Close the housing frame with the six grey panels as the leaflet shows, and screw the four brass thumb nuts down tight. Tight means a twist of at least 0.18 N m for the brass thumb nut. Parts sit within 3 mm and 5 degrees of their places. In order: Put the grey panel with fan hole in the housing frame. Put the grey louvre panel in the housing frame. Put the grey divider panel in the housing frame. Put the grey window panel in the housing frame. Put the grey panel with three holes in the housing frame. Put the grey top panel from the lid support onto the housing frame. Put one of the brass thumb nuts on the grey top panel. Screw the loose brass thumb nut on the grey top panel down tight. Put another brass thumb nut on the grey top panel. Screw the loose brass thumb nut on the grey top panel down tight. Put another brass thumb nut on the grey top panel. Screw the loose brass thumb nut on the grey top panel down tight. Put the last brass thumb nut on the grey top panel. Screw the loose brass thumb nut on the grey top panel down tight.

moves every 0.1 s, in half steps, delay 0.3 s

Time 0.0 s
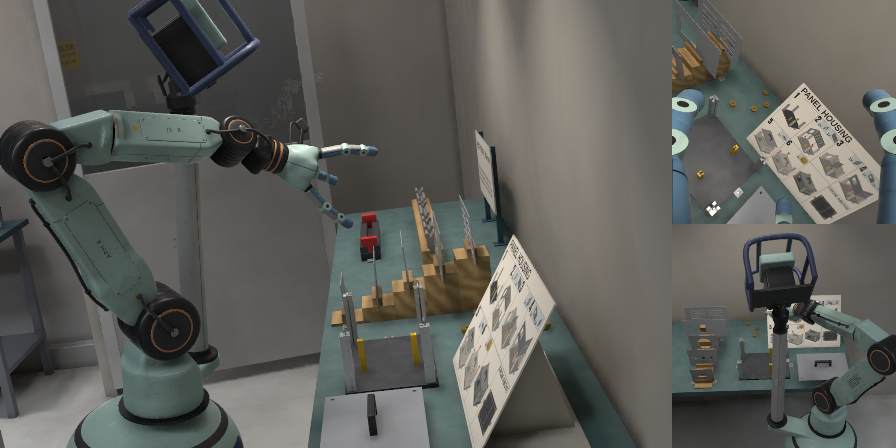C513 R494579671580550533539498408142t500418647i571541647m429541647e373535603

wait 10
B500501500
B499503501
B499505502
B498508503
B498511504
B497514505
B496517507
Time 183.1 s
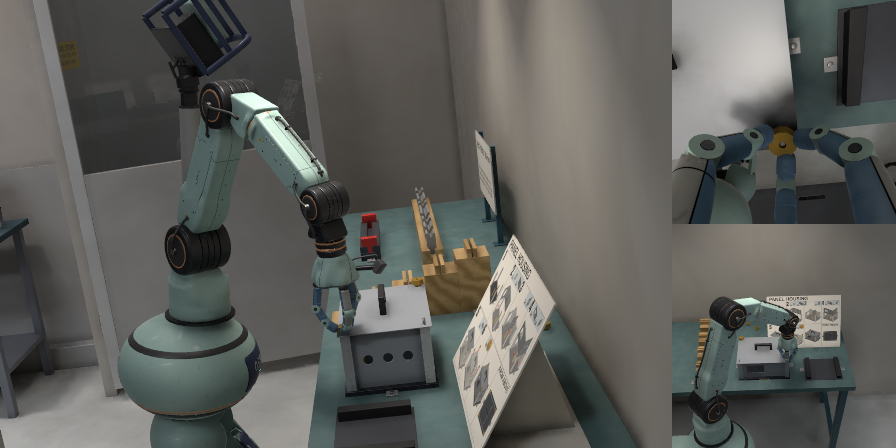C513 R481647668500600500435500424018t500481646i513510646m488510646e437538726

Rt500491500i509504500m490503500
Rt500494500i510503500m489503500
Ri507502501m493502501
hold
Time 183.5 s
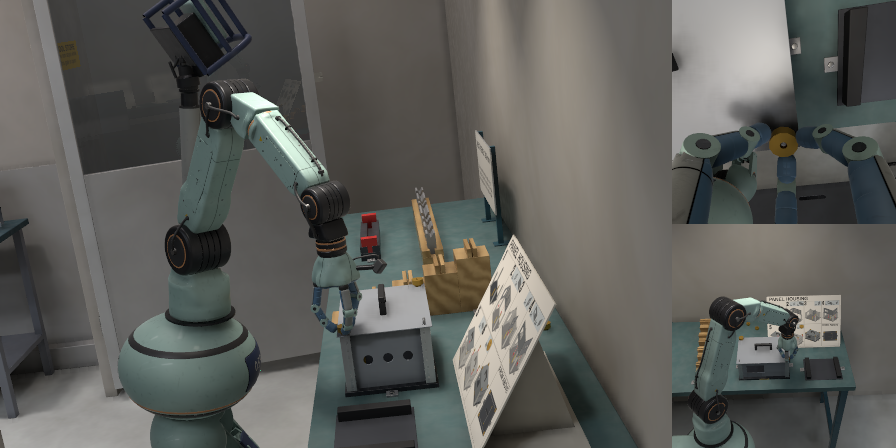C513 R481647668500600500434500425026t500477647i516512646m484512646e437538726

hold
Ri500499500
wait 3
R500488500
R500474500
R500464500
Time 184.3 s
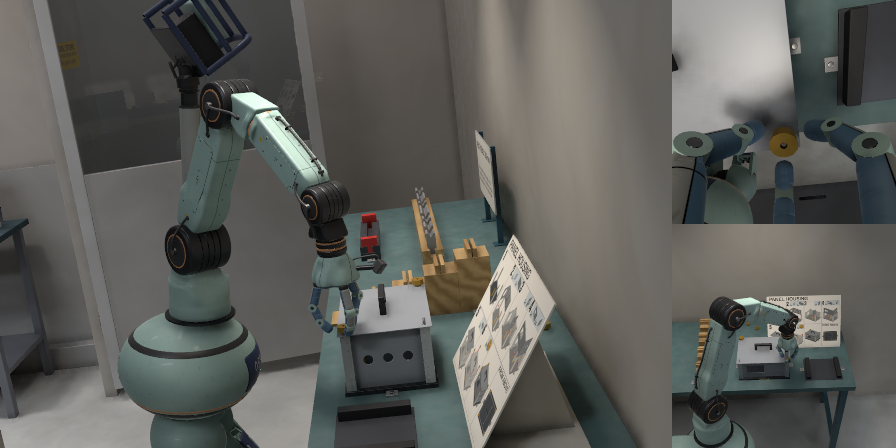C513 R481647668500600500434500425041t500472647i525514647m475514647e437538726

R500462500
R500468500
R500478500
R500490500
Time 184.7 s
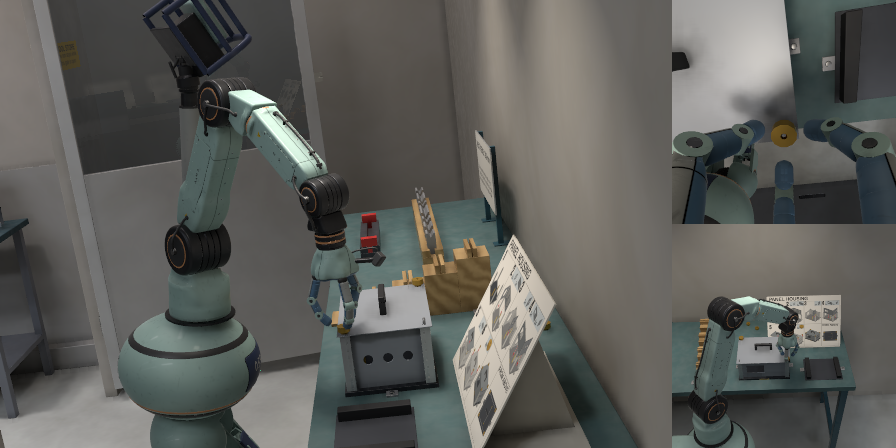C513 R481642668500600500434500425041t500472647i525514647m475514647e436536728

hold
hold
hold
B505495500
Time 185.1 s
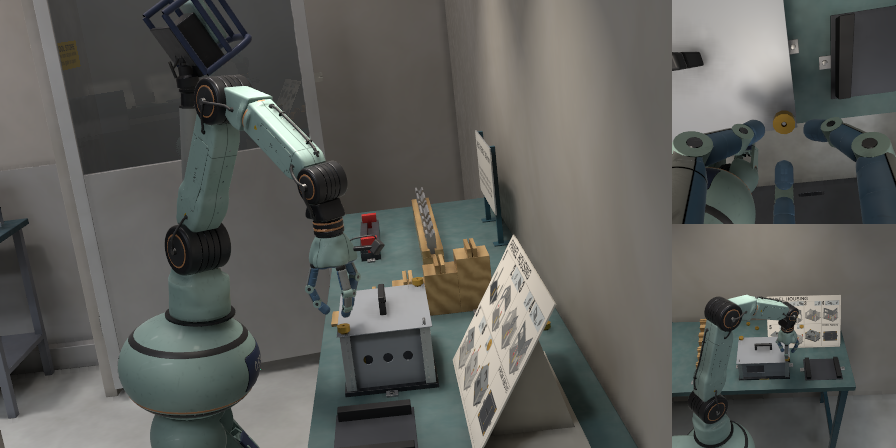C513 R481637668500600500434500425041t500472647i525514647m475514647e434535730

B513487500
B520479500
B525474500
B526473500
R500500500 B522477501
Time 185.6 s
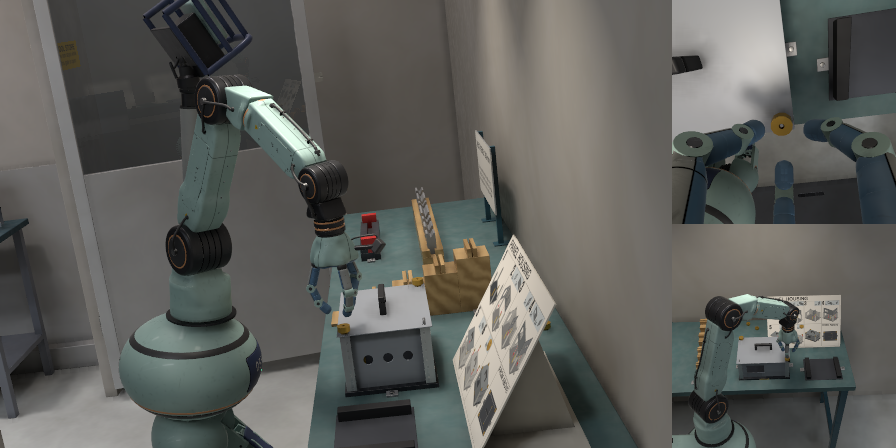C513 R482637667501600500434500425041t500472647i525514647m475514647e437535727

B514485501
hold
hold
hold
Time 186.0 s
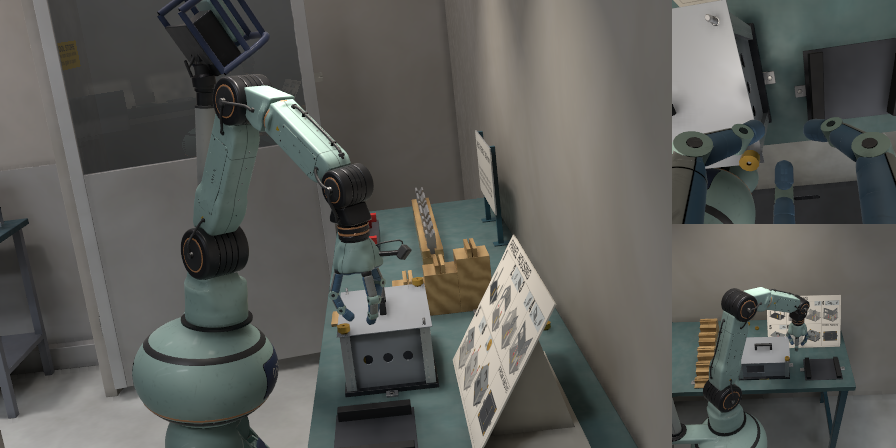C513 R494638654500600500434500425041t500472647i525514647m475514647e447535715

hold
hold
hold
hold
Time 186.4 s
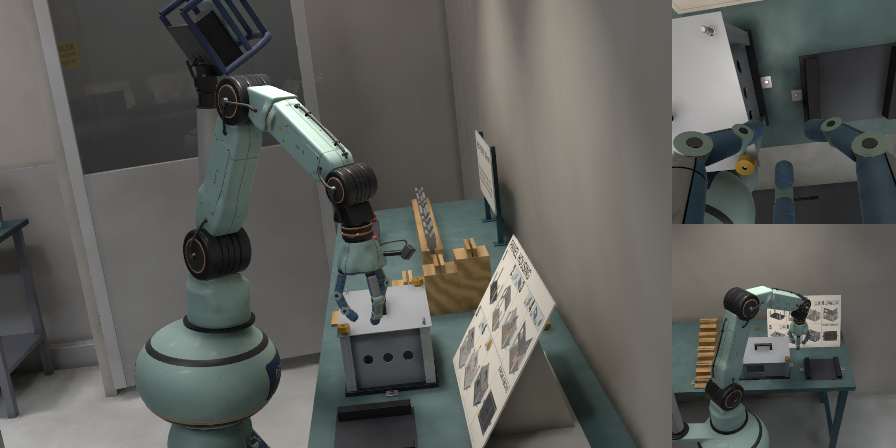C513 R494637653500600500434500425041t500472647i525514647m475514647e448535714

R501482502
R503466505500498500500
R512456519498486497500
R524454537495470492500
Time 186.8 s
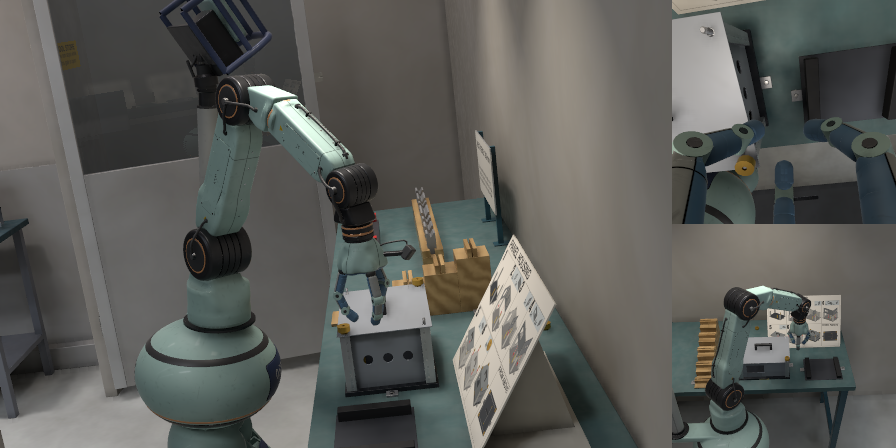C513 R494637653500600500434500425041t500472647i525514647m475514647e448535715

R539478561489450486500
R551506577484432482500t500499500
R556518585481426481500
R555520583479426482500
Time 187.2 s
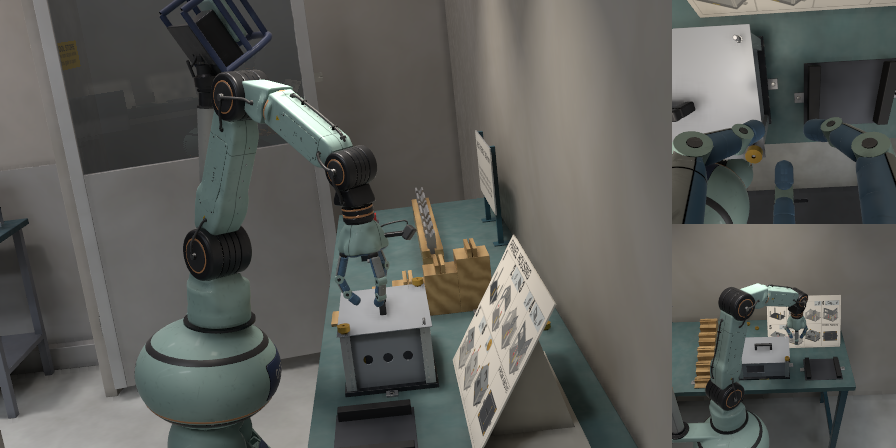C513 R497629657503600498443500418041t500472647i525514647m475514647e444533720

R556522585476426485500
R556520585473426487500
R560520580471426492500
R567520576470424498500i501500500
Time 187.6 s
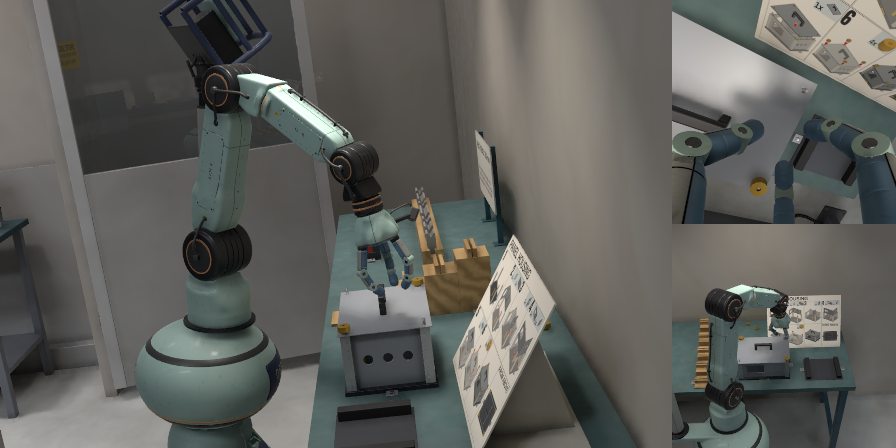C513 R510631674519598490493491401041t500471647i525514647m475514647e439529730

R575520569471420507500
R584520561475416516500
R591518549481414526500
R594516540486414530500
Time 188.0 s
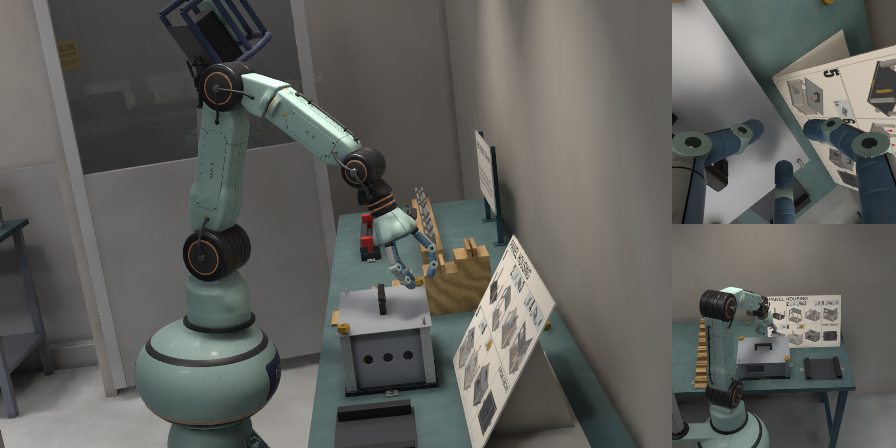C513 R523636691532593483546469417041t500471647i525514647m475514647e439529733

R597516533492414531500
R598520530497414533500
R596532524500418531500
R592544517503426524500
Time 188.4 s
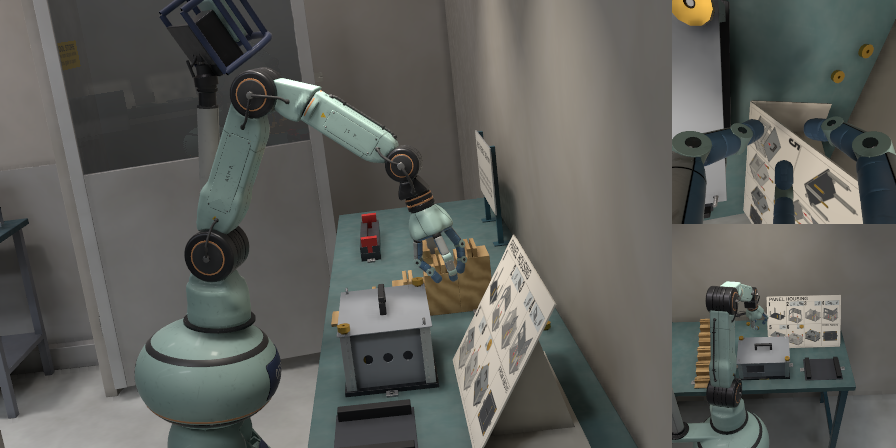C513 R545640703522597489594476476042t500471647i525514647m475514647e462539730

R581558508504442517500
R571570500505458511500
R558576491503476505500
R544574486501490502500
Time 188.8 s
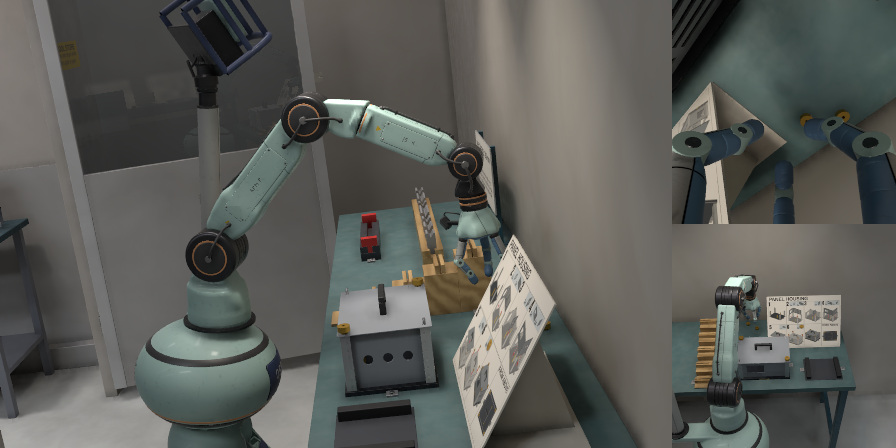C513 R563646708506600497596495528042t500471647i525514647m475514647e480553727

R532562487
R523550488
R515536490501500497500
R510524494
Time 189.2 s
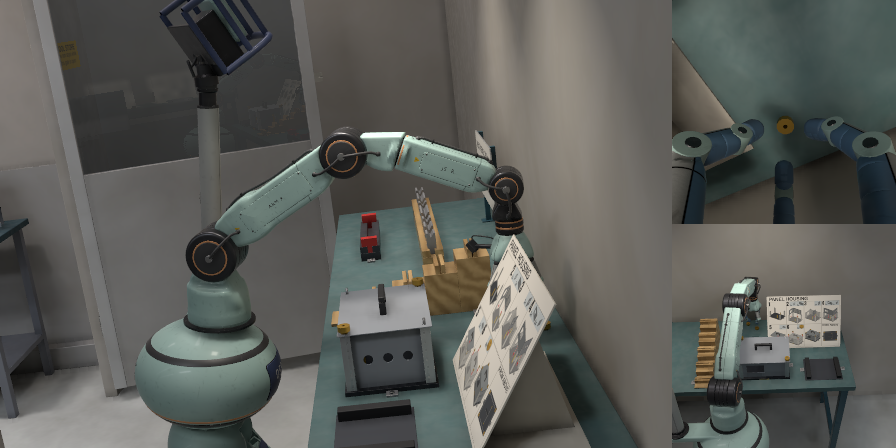C513 R576662707499600500588501548042t500471647i525514647m475514647e496573724

R505512497
hold
hold
hold
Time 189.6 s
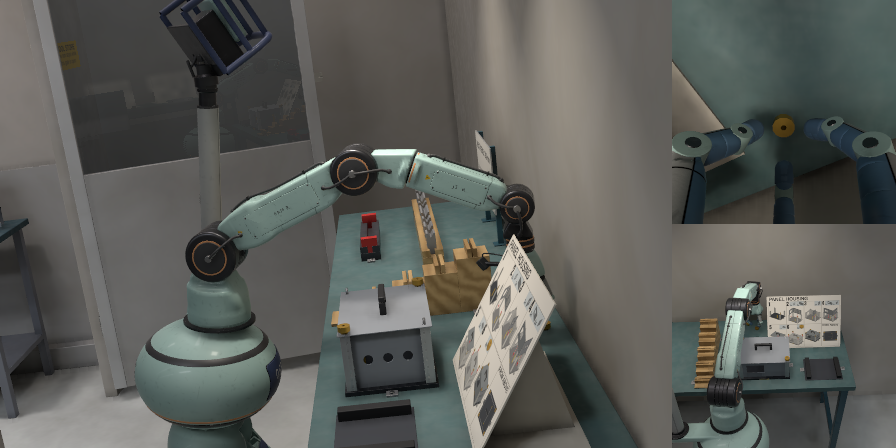C513 R580670705500600500588500548042t500471647i525514647m475514647e500581723

R502512499500498500500
R503524498t500501499i498499499m502499499
R502532499500498500500t500501500i498500500m501500500
R502534499i498500500m501499500
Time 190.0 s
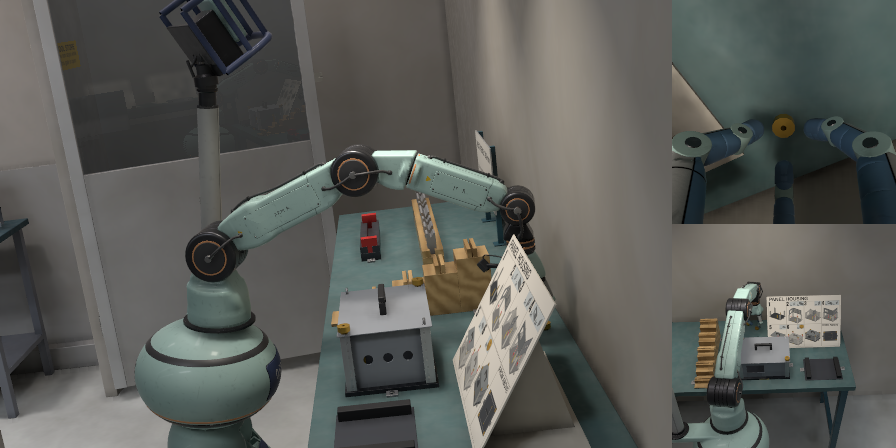C513 R580671705500600500588500548042t500471647i525514647m475514647e500582723

R500528500t500504499i495497498m505497498
R500520500t500501500i499500500m500499500
Ri501500500m499500500
R500502500i502501501
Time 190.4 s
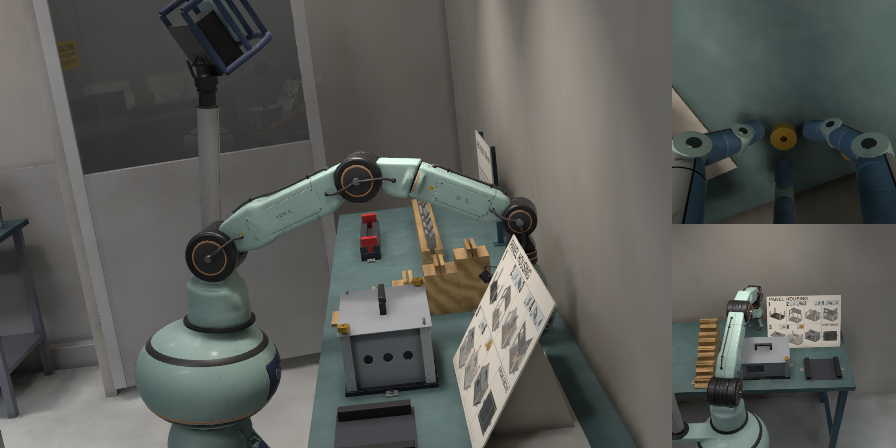C513 R581678704500600500587500549039t500472647i524514647m477514647e501585722

Rt500504500i496498500m503498500
Ri496498500m504498500
Rt500505500i496498500
Rt500504500i496498500m504498500
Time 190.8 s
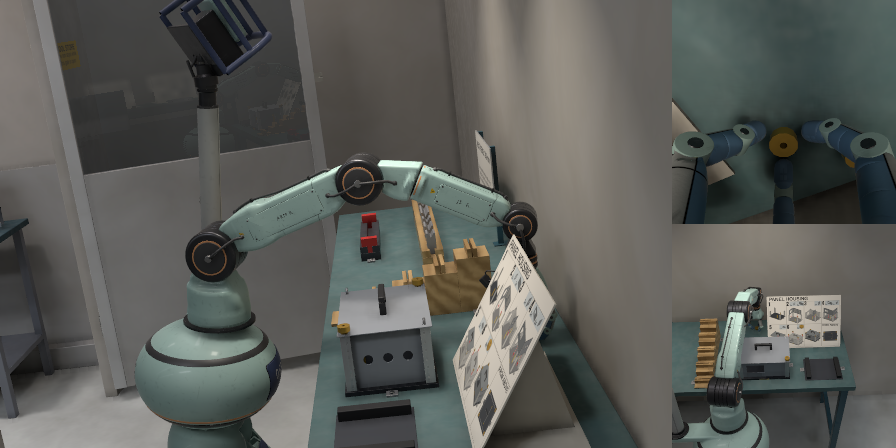C513 R581680704500600500587500549036t500474646i522513647m477513646e502586722

Rt500504500i496498500m504498500
Rt500504500i496497500
Rt500505500i496497500m504498500
Rt500502499i497498499m503499499
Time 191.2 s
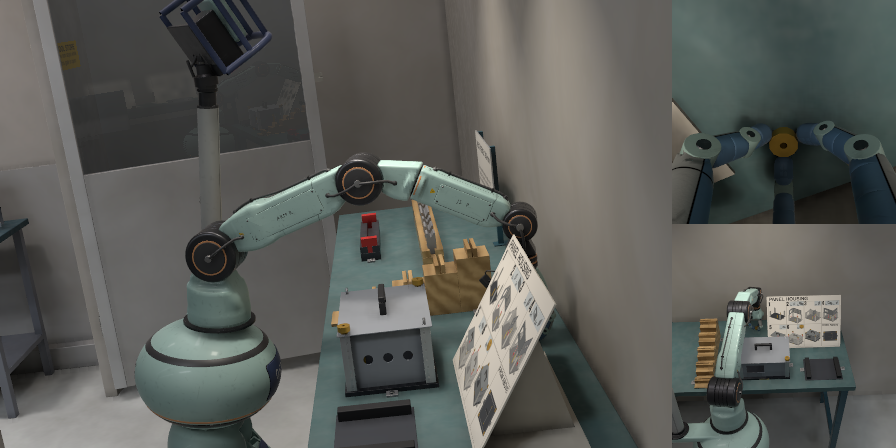C513 R581680704500600500587500549026t500479646i518511647m482510646e502586722

Rt500506497i491495495m509495496
Rt500511494i485492491m515491492
Rt500512494i484491491m516491491
hold
hold
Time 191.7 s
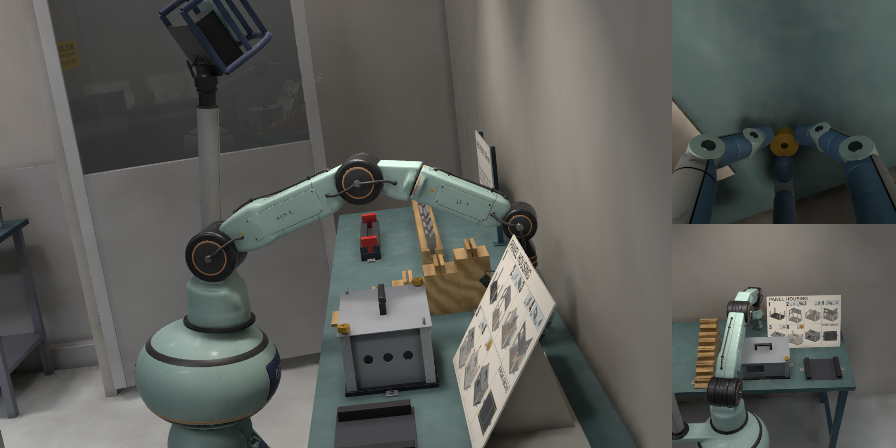C513 R581680704500600500587500549021t500481647i516509647m484509647e502586722

R500484500
R498464504i485492492m515491491
R491442508
R483428511
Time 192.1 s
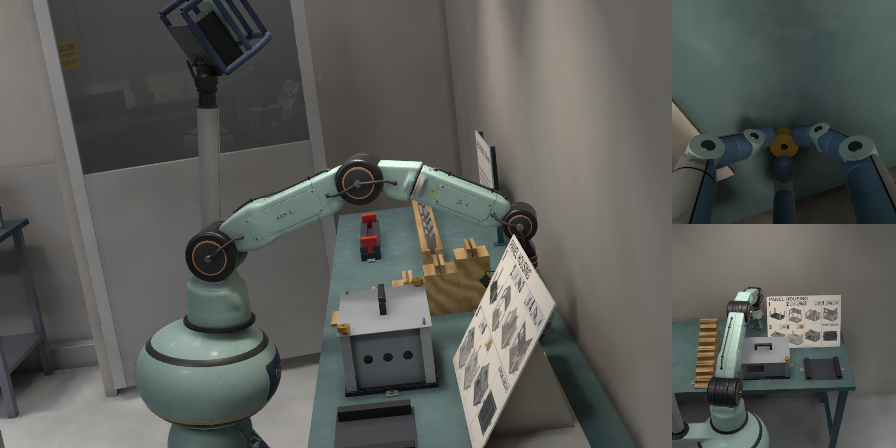C513 R581680704500600500587500549019t500482646i515508646m484509646e502586722

R477414512500496500500
R469406510500490500500
R453412501498478501500
R438422488498462501500
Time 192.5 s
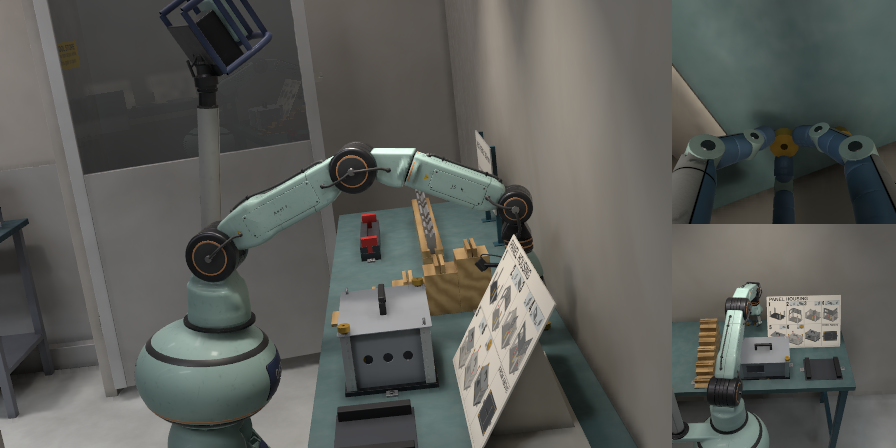C513 R579668706500600500587500549019t500482646i515508646m484509646e498578723

R423444473501446502500
R413464460501432502500
R412482452499424503500
R412492444499420503500
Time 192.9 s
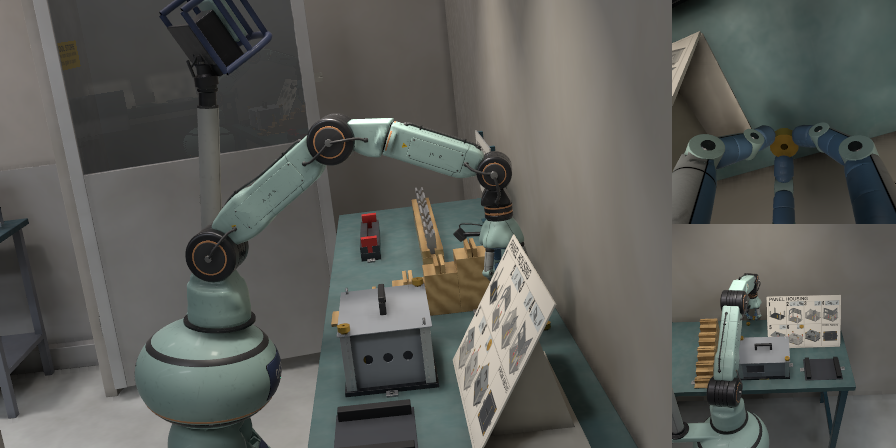C513 R569649706501600499577500563019t500482646i515508646m484509646e488561725

R418492438499422503500
R423488431500422500500
R428482425500422500500
R434480423498426501500i484493492
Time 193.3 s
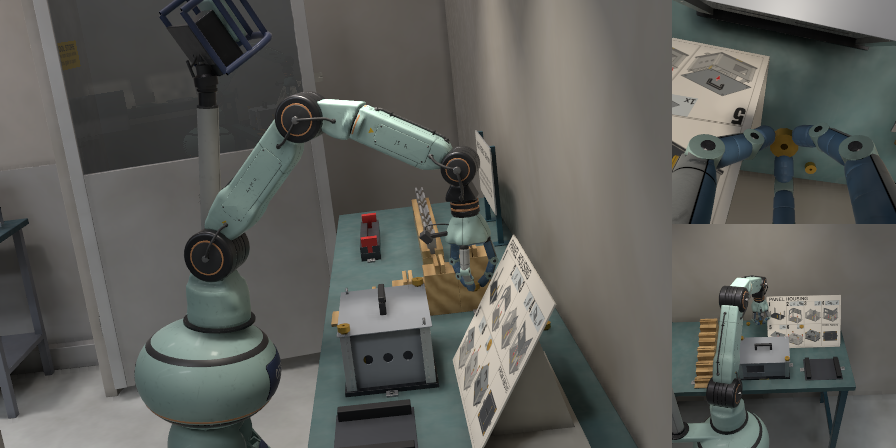C513 R549644696501600500532500595019t500482646i515508646m484509646e474548723

R442480428498432501500
R448482433498438501500
R455490444498448501500
R463500457498462501500
